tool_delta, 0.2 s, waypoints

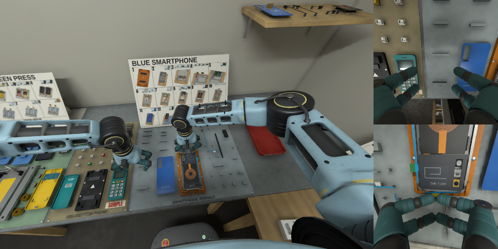R 9 583 341, 11 99 2, -98 11 -15, 2, tips 19 -9 109, 19 9 110, -19 7 108, -19 -8 108. L -197 525 226, 0 100 0, 99 0 12, 60, tips 19 38 120, 19 -38 120, -19 -38 120, -19 38 120. Base. Head -8 50. Camera 600, 0 77 64, 100 0 0

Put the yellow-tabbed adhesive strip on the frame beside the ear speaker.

R500500500500500500510t500494500i500505500m500506500r500495500 L500500500500500500499t500500500i500500500m500500500r500500500 B500500500
